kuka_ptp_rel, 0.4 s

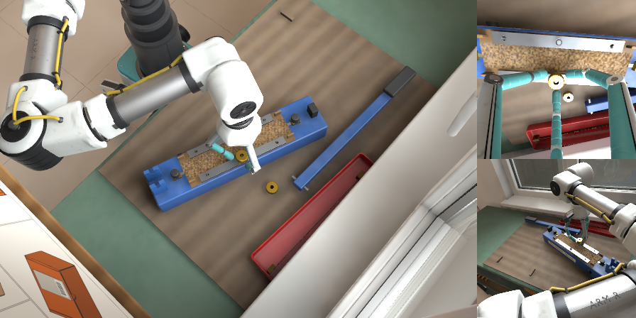R joints 96 61 -77 119 94 -100 23, 551 -282 94, 0 1 -100, 82 57 0, 35, tips 0 -24 200, 21 12 199, -21 12 200. Torso joints 239. Base. Camera 818 -594 1136, -24 27 -93, 82 57 -5

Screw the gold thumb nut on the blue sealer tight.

PTP_REL {A1 -0.58, A2 -0.37, A3 0.66, A4 -0.30, A5 -0.16, A6 -0.73, A7 -50.81}
GRIP(35.2)
